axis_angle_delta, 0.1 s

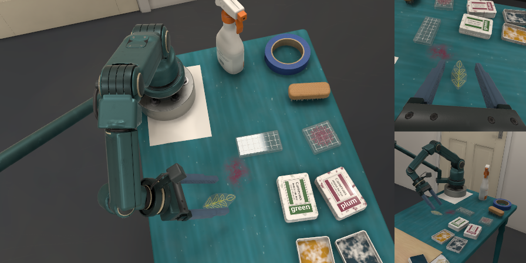R 260 -161 49, 48 59 -65, 77 -63 0, 60. Camera 433 -356 841, -33 33 -89, 82 56 -9

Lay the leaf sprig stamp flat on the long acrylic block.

position: 0.1 0.1 -1.6
